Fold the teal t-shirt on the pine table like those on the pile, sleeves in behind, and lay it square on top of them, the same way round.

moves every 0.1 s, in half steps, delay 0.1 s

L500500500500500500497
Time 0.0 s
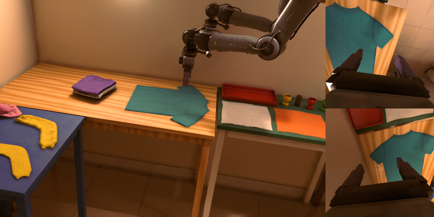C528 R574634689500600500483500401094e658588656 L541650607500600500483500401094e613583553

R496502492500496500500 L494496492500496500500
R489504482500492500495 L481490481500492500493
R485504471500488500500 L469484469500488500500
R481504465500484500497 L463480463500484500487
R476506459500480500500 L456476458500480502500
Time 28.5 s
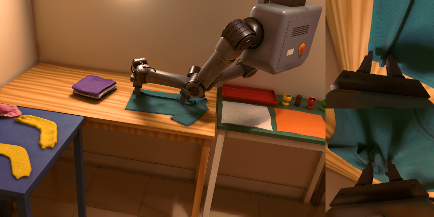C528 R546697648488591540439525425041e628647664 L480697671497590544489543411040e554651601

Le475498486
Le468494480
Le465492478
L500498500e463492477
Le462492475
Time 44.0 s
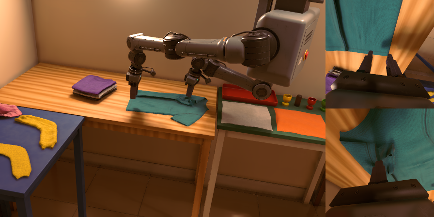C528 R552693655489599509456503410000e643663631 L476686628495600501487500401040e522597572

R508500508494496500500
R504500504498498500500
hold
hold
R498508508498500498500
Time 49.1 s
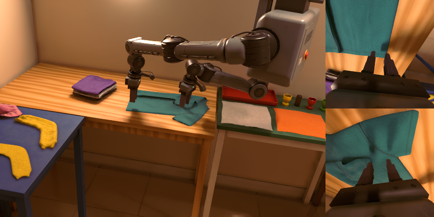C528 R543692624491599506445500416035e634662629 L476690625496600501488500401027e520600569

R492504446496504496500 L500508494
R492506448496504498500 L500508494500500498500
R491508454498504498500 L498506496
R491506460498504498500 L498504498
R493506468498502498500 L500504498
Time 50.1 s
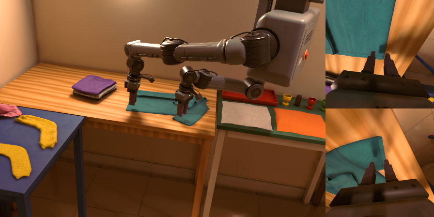C528 R539694603496600503440500420028e627660623 L476693622497600501488500401027e519601567

R510506492498502498500 L498510498500502500500
R518512485498506498500 L498518496500504500500
R521518483498506498500 L502522496500504500500
R516518484498506498500 L500524498500504500500
R510518488498506498500 L498524500500504500500
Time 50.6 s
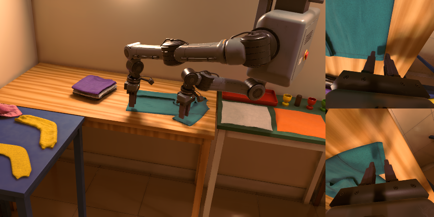C528 R542696600497600502437500422028e629660622 L475696622497600501486500401027e520603568

R506520494500504498500 L500522502
R504520498 L502520500
R502518500500502500500 L500516500e531506533
R500514500 L498510500e525504529
R500510502 L500506504e512504510
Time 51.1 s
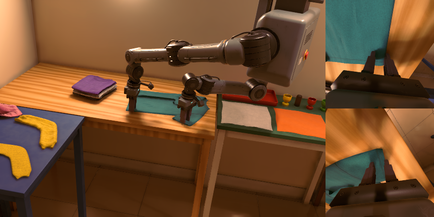C528 R544701599499600502435500424028e631661622 L475702621497600500484500401027e527605575

Le502504502
L500504498
hold
hold
R502504502500500500494 L500504500500500502494e494500494
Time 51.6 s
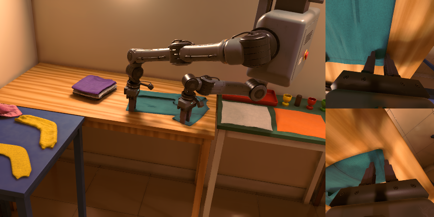C528 R544702599499600501434500424027e631661622 L475702622497600501484500401027e528606576

R504504504500500500490 L502502502500500502490e488498488
R504504506 L502502502500500502500e488500488
R506504506500500500490 L502502504500500502490e490500490
R506504506500500500490 L504502504500500502495
R506504506500500500491 L504502506500500502492
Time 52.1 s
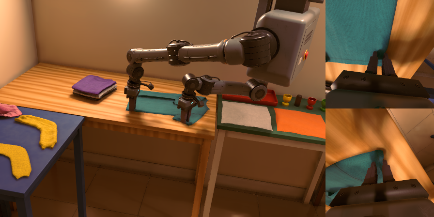C528 R544702599498600501434500425018e632661622 L475702623496600501484500401017e526605574

R506504506 L502502506500500502500
R508504506 L504502506500500502492
R506504504502500498497 L504502506500500502500
R506504504 L502504502500500502495
L502502502500500504500
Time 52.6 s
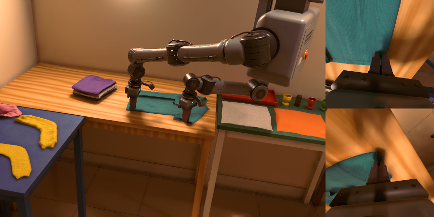C528 R545702601498600501434500425005e633661622 L476702624494600501484500401008e526605573

hold
hold
R504504500500498500490
hold
hold
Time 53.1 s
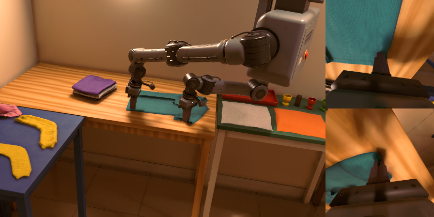C528 R546702601498600501434500424004e633661623 L476702625492600501484500401000e524605571

L502494500
L502486498502500500536
L498486492506498494500
L496490484508496488500
L498496488506498490500
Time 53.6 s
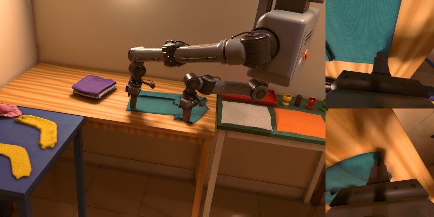C528 R546702601498600501435500424004e633661623 L476700624494600503484502401000e520604567

hold
L502504500
L502506500
L500510500
L500512500
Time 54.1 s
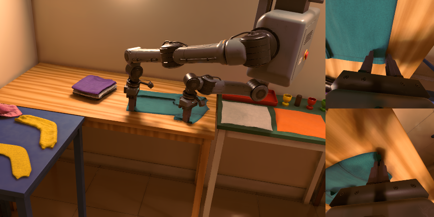C528 R546702601498600501435500424004e633661623 L475700622498600506485505401036e519604565

L502512500
L502512500
hold
hold
hold
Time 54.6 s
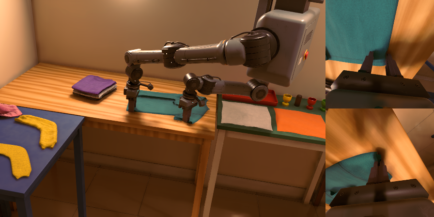C528 R546702601498600501435500424004e633661623 L475702622498600506485505401036e521605567

L502504502500500500496
L502504504500500500490
L502504506
L504504506502500500490
L504504504500500500495
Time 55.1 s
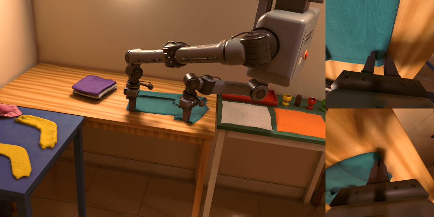C528 R546702601498600501435500424004e633661623 L475702623498600506485505401026e522605569

L502504502500500500492
L502504504
L502504502500500500497
L502504504
L502504504500500500496
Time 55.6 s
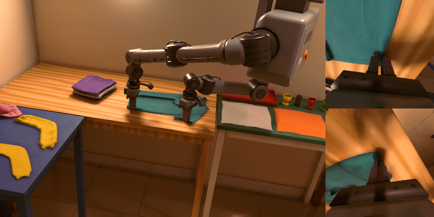C528 R546702601498600501435500424004e633661623 L475702625498600506485506401013e524605571

L504504506
L504504504498500500497
L504504506
L504504504500500500500
L502504502
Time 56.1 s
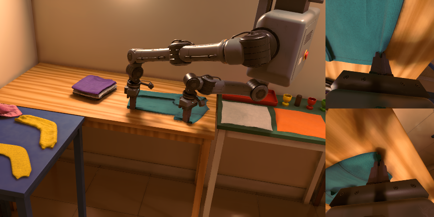C528 R546702601498600501435500424004e633661623 L476702626498600506485506401005e528606576

hold
hold
hold
Le494500494
hold
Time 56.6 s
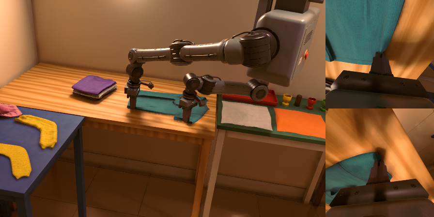C528 R546702601498600501435500424004e633661623 L476702626498600506485506401005e529606577

hold
hold
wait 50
Re498498508
Re494498516 Le496500496
Re489498518
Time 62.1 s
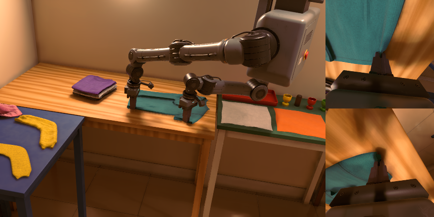C528 R546702601498600501435500424004e633661623 L476702626498600506485506401005e528605576

Re487498518 L502504500
Re485496518
Re484494516
Re482494513
Re480494513
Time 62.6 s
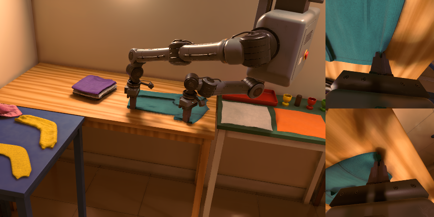C528 R546702601498600501435500424004e629660628 L476702626498600506485506401005e527605576

Re478492513
R502498500502498502500 L498498506502500504500e506502504
R502490502504494506500 L500498504500500504500e510502510
R502482504504488508500 L512506494496500500500e492506488
R502476506506486510500 L508496498496500504500e467512455
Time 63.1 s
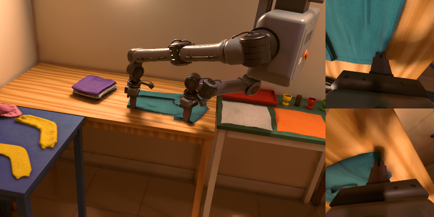C528 R546701601495600503437499422004e626659632 L476702627496600506485505401005e528605577

R500474508506484512500 L496482500498498508500e464514445
R502470512506482514500 L494478504500498508500e475506461
R503468524506480516500 L500482510500498508500
R503468534505480518500 L502484514500500508500
R505470540505480518500 L502484516498500508500
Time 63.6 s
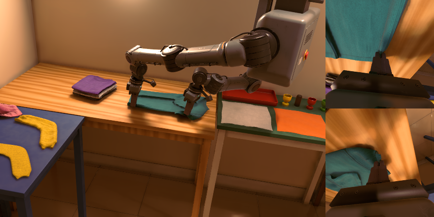C528 R546692606481598506451496413004e629659641 L476698628490599504486503401005e522607567

R505472544503478518500 L502486516498498508500
R504472552502476516500 L503486522498498508500
R506476558500474516500 L503488522498500508500
R506482564498474514500 L503490524498500508500
R506488566498476512500 L503492524496498508500
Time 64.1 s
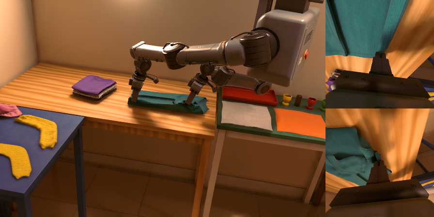C528 R548685620464593501474491404004e644662643 L477694634482598502487500401005e523606570

R506494570498474508500 L501496526496498508500
R506500574498474504500 L501498530498500508500
R506508570496474502500 L497498530500500508500e541492541
R506514566496474500500e456490443 L499500528498500508500e543488545
R506518558496474496500e450492487 L503508522496500506500e533494531
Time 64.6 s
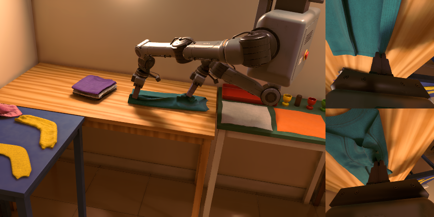C528 R550685640461591487499486401004e649663615 L477693641475597500488497401005e532603581

R504520552496474492500e453496517 L505512520498500504500e514506508
R503522544498474492500e459498527 L502510516498498504500e504512498
R501524536498474492500 L500510512498500506500
R501524528498476490500 L502512510498500506500
R501524522500478490500 L502510510498500504500
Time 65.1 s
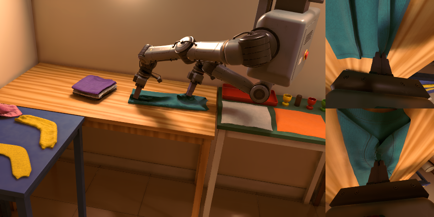C528 R551691652472593476522482404004e637662616 L478696645471596497488493401005e537604585

R502524516502482492500 L500510506498500502500e502516494
R502524508502484492500 L500510504498500502500e500518492
R502520504502484494500 L500510500498498502500e500518492
R500516504500486496500 L500506502e500514494
R500510502500492496500 L500504500500500502500e500510496
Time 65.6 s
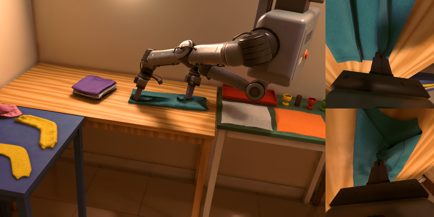C528 R551697656483595474536481409004e633661621 L478698647469595494490491401005e538608584

L498502500e500504498
Le502502500
hold
hold
hold
R498500502500500500510 L500500504504500500505e492510488
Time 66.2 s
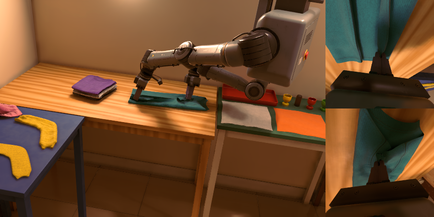C528 R551698656485595474538481409004e632661622 L478699647468595494490491401005e538609584

R498500504500500500512 L502498506508500498511e485518478
R498500506 L500498506510500498500e483518475
R498498506500500500516 L500500506510500498517
R498498506 L502500506510500498500
R498500506500500500506 L502498506512500498523
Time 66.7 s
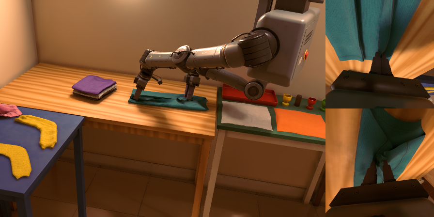C528 R551697657484595473538481409022e631661623 L478699648469595501490498401005e535613579

R496500506 L502498506512500498500
R496498506500500500507 L500500506510500498529
R498498508 L500498508510500498500
R498498508 L502498508510500498500
hold
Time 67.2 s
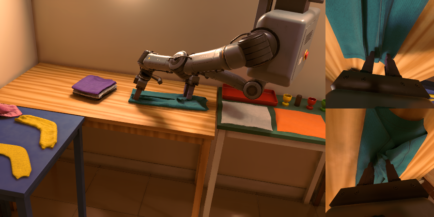C528 R550697659485595473538481409035e630660624 L478698650471595511490508401034e531617572

hold
hold
L500500502
hold
hold
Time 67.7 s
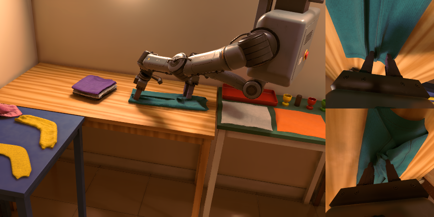C528 R550697659485595474538481409035e630660624 L479698651471595513490510401034e531618571

R500492500 L500496502
R500482500 L500490504
R500478500 L500486504
R500480500502500500500 L500484504
R502488498506498498500 L500482502
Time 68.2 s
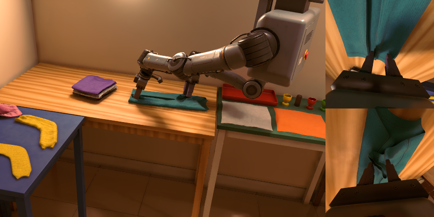C528 R550694659484595474538481409035e630660625 L479696651471595513490510401034e531618571

R504496496510498496495 L502480500e494492498
R506498488514498496500 L502480498500498500500e492492498
R509498480514498496486 L502480496500496500500
R513500474514496496500 L504480492500494498500
R513500470514496496490 L504480492500494498500
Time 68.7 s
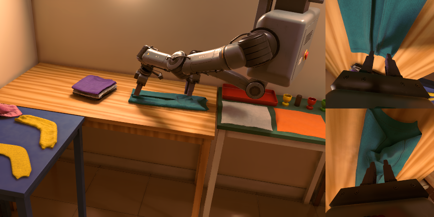C528 R551692657487598483539489408021e635662630 L479691651471595513491511401034e529616571

R513500466512498496500 L506482492500494498500
R513500468510498498490 L506484492500496498500
R511500472508498498500 L504488490500496498500
R509500476506500498500 L504490492
R504500486
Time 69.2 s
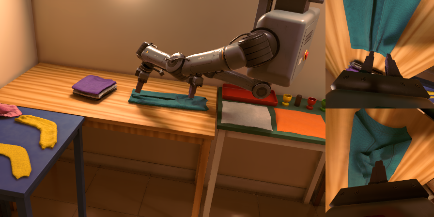C528 R555692648490599494541499409000e643663635 L480686649472595512496511401034e528617568

L500498498
hold
hold
hold
R502500500 L502500502 B500498502
R504500498500502500500 L504500504500502500500 B501496505
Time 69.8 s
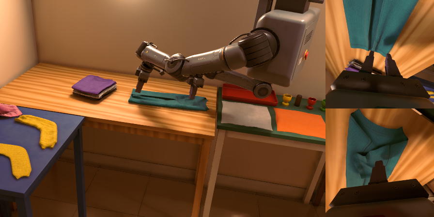C528 R555692646491599496541500409000e644663636 L481685648472595512497511401034e527618568

R508500496500504500500 L508500506500504500500 B502493509
R508500494500504500500 L510500508500504500500 B503491512
R508498492500506500500 L510500508500506500500 B504489515
R511500491500508500500 L511500511500508500500 B504487516
R511500491500506500500 L511500509500506500500 B504486517
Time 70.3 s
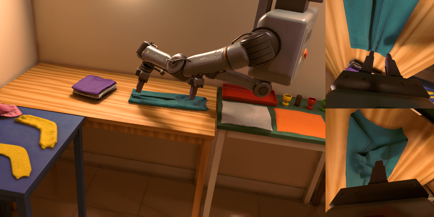C528 R555692646491599496541500409000e645663641 L481685648472595512497511401034e529618568

R513500493500506500500 L513500509500506500500 B504487517
R511500493500506500500 L509500509500506500500 B504487516
R507500491500506500500 L507500507500506500500 B504489514
R507500495500506500500 L507500507500506500500 B503491512
R505500495 L506500503 B502493509
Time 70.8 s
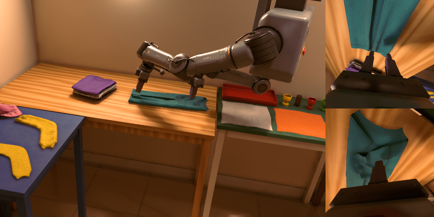C528 R556692647491599496541500409000e645663650 L481685649472595512497511401034e532618570

L504500501 B501496505
hold
hold
hold
E489500
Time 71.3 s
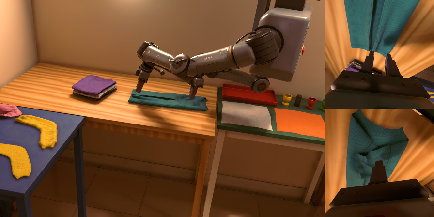C528 R555692647491599496541500409000e645663653 L481685649472595511497511401034e533619571

E463500
E429500
E399500
E382500
E383500
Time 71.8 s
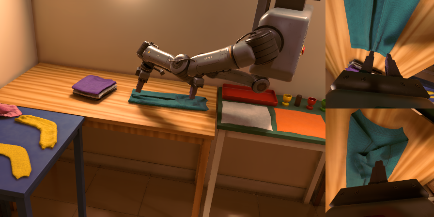C528 R555692647491599496541500409000e645663653 L481685649472595511497511401034e533619570

E401500
E434500
hold
hold
hold
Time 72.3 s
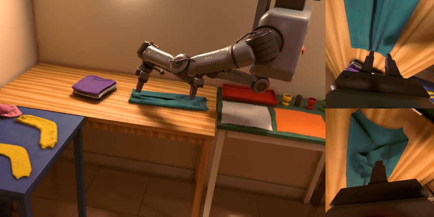C528 R555692647491599496541500409000e645663653 L481685649472595511497511401034e533619571

hold
hold
hold
R493498507501496502500 L500500500498506501508
R487494516501492502500 L500500500498512501500
R482490520499490503500 L500500500498516501500
